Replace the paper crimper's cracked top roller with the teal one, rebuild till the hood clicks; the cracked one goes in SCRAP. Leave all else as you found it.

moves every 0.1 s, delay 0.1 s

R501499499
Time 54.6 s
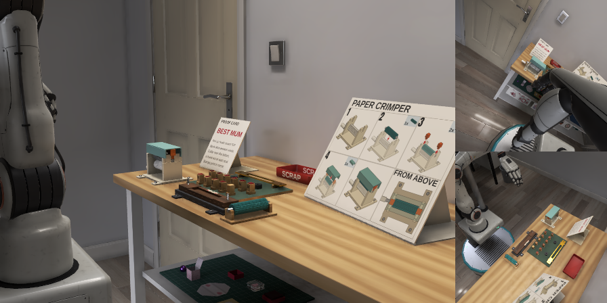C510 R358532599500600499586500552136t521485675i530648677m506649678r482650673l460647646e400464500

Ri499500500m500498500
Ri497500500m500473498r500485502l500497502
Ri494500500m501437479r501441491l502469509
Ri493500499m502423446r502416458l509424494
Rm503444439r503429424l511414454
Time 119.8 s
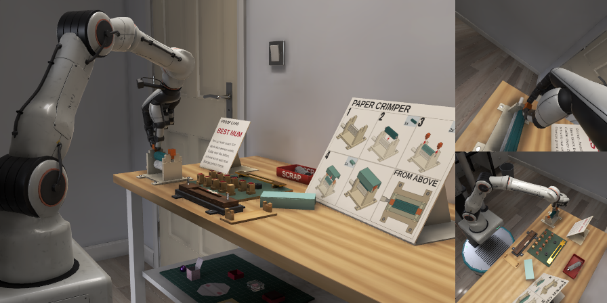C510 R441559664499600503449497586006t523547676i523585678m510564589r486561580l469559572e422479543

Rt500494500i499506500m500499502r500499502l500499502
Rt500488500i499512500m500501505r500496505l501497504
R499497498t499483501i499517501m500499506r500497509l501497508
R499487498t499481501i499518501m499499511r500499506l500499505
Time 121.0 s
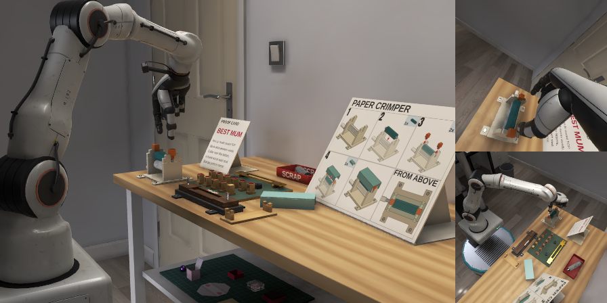C510 R452548654499600503461497592059t521511677i521620678m509562605r486557593l469556584e421474533

R539504461499515500500
R539505461499516500500
R540505461498516499500
R540506461498515499500
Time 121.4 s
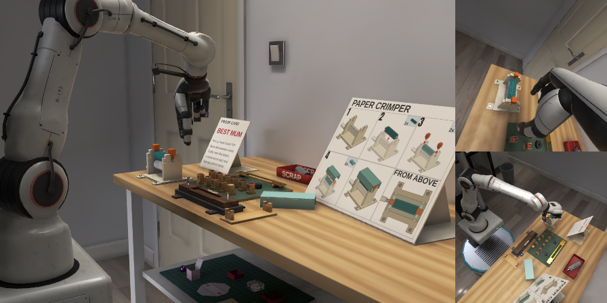C510 R469550637499600503484497599059t521511677i521620678m509562606r486557594l470556584e420470522

R540506462498515499500
R540507461498515499500
R540507461499514499500
R539508462499512499500
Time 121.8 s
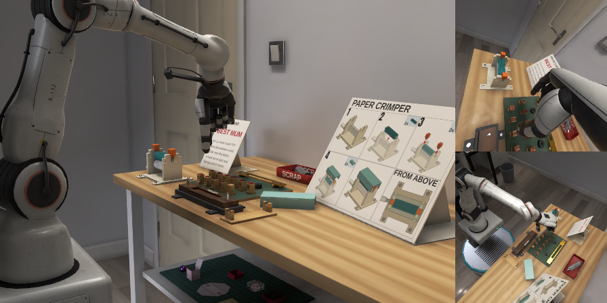C510 R486553620499600501507499600059t521511677i521620678m509562606r486557594l470556584e419468515

R539508462498509499500
R539509462498505499500
R539510462
R539510462
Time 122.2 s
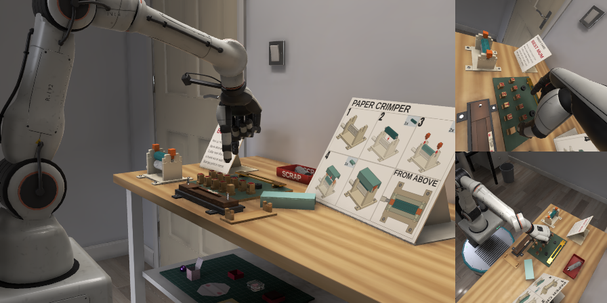C510 R503557604499600500521500598059t521511677i521620678m509562606r486557594l470556584e421467512

R539511462
R539512463
R539513462
R537514464
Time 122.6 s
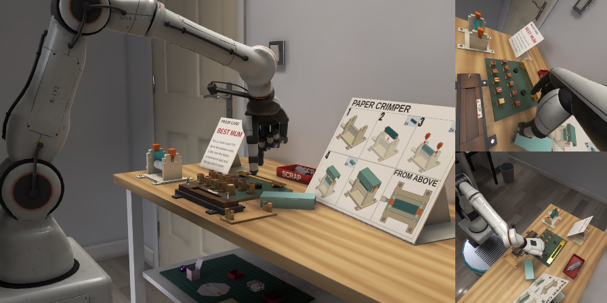C510 R520562587500600500521500598059t521511677i521620678m509562606r486557594l470556584e429470511

R532514469
R523514477
R515512484
R506507492
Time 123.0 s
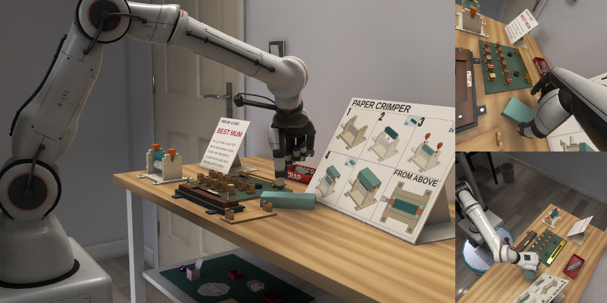C510 R534569574499600500520500598059t521511677i521620678m509562606r486557594l470556584e439474510

hold
R499499500
hold
R500500500t500503500i500499500
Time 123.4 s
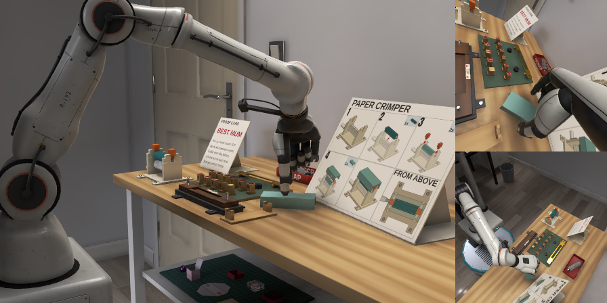C510 R536571572500600500521500598059t521511677i521620678m509562606r486557594l470556584e441474510

R500504500500501500500t500505500i500497500
R500508500t500505500
R500512500t500505500i500496500
R500514500500501500500t500504500i500496500
